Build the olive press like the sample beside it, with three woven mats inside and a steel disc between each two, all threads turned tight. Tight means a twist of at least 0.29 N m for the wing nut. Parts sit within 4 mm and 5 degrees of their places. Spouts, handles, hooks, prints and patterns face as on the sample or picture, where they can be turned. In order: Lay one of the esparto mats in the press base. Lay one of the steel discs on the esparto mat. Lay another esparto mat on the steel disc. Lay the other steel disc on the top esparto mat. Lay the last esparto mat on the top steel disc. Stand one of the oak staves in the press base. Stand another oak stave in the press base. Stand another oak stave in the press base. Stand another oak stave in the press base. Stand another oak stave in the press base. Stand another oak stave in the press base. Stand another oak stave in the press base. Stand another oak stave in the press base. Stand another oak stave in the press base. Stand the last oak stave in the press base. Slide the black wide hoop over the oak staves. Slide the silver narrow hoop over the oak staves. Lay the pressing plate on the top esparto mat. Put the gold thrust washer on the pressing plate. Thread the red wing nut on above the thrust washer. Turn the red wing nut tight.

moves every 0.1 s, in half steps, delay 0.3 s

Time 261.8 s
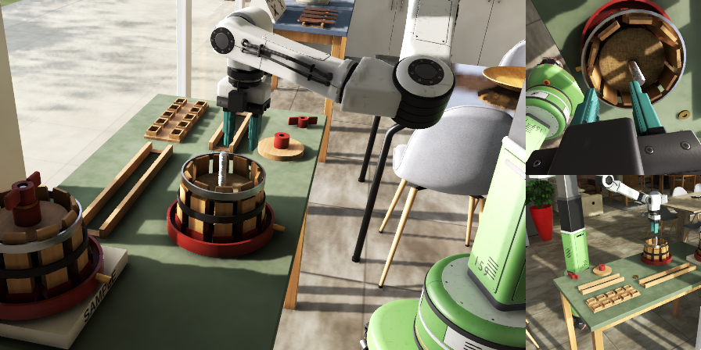C527 R494619517500600500402499521051e561571473

R461544551500446500500
R474534536502462501500
R484522521502476501500
R492510509499488502500
hold
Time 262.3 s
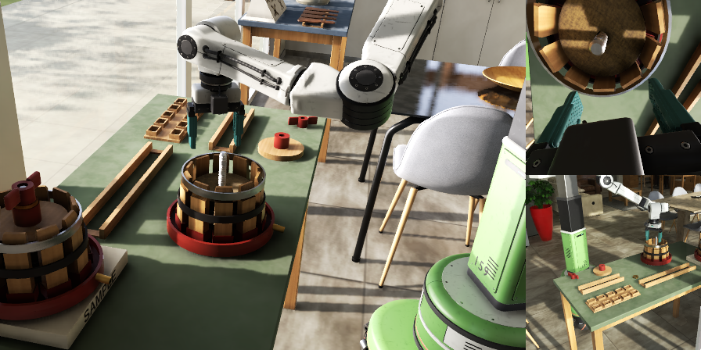C527 R481630533501600500406501466092e548580486

hold
hold
R503500499
R501504498
R501508498
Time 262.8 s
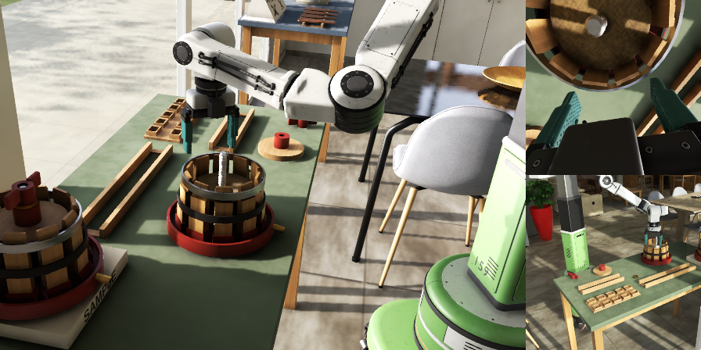C527 R480632535500600500409500459092e547581487

R501510498
R503510499
R500510500
R499510502
R499510502
